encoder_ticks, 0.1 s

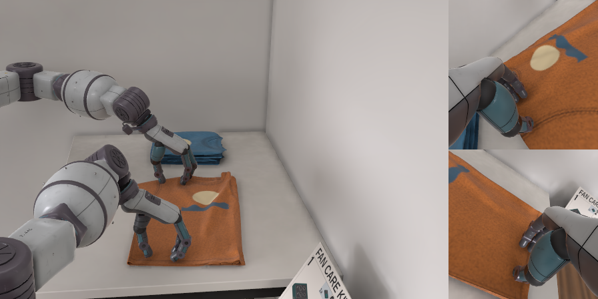R joints 125 42 -90 119 -130 86 -94, 740 -84 22, 2 0 -100, 99 -15 2, 42, tips 22 27 153, 30 89 154, 6 89 155. L joints 120 65 -84 110 63 -62 43, 791 308 21, 2 0 -100, -99 13 -2, 41, tips 21 -27 153, 30 -89 155, 6 -89 154. Torso joints 269. Base. Camera 701 -1262 775, 14 91 -39, 99 -14 3
3473,2530,1020,3397,573,3029,980,42,22,27,153,30,89,154,6,89,155,3415,2785,1093,3294,2761,1348,2537,41,21,-27,153,30,-89,155,6,-89,154,269,0,0,2048

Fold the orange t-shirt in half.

3473,2530,1019,3397,571,3029,980,27,22,39,151,30,82,153,6,85,154,3412,2786,1092,3295,2756,1353,2539,25,22,-41,150,30,-80,153,6,-86,153,269,0,0,2048
